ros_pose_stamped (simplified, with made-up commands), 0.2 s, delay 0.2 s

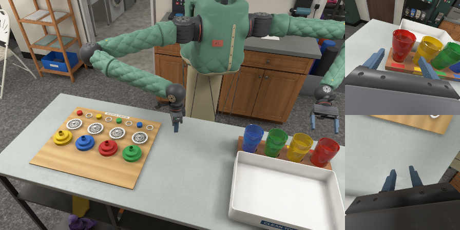R 604 -380 127, 0 0 -100, -100 1 0, 35. L 766 318 153, 85 -39 -34, -42 -91 0, 92. Base. Camera 1441 -554 987, -73 14 -67, 18 98 1
right_pose: {position: {x: 0.6041, y: -0.3804, z: 0.1269}, orientation: {x: -0.703, y: 0.711, z: 0.000, w: 0.000}}
right_gripper: {position: 0.0355}
left_pose: {position: {x: 0.7659, y: 0.3176, z: 0.1530}, orientation: {x: 0.800, y: -0.176, z: 0.561, w: 0.123}}
left_gripper: {position: 0.0920}
base: {forward: 0.0000, left: 0.0000, turn_left: 0.000}

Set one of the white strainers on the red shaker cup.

right_pose: {position: {x: 0.5733, y: -0.4764, z: 0.1082}, orientation: {x: -0.702, y: 0.712, z: -0.001, w: -0.001}}
left_pose: {position: {x: 0.7659, y: 0.3171, z: 0.1532}, orientation: {x: 0.800, y: -0.176, z: 0.561, w: 0.123}}
base: {forward: 0.0000, left: 0.0001, turn_left: 0.000}
